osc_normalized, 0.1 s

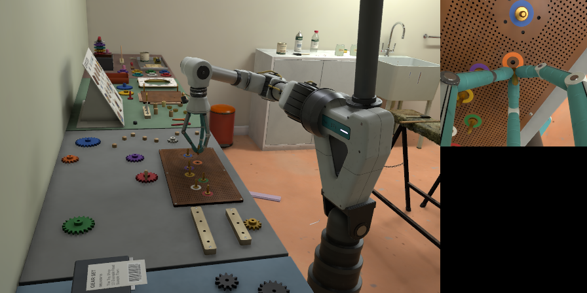R 299 -497 63, -3 1 -100, -99 13 3, 4, tips 0 -7 200, 8 5 200, -8 5 200. Base. Camera 741 794 625, -35 -86 -37, -93 36 6

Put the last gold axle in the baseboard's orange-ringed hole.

[0.000, 0.000, 0.000, 0.000, 0.000, 0.000, 1.00, 0.000, 0.000, 0.000, 0.000, 0.000, 0.000, 0.000, 0.000, 0.000, 0.000, 0.000, 0.000]
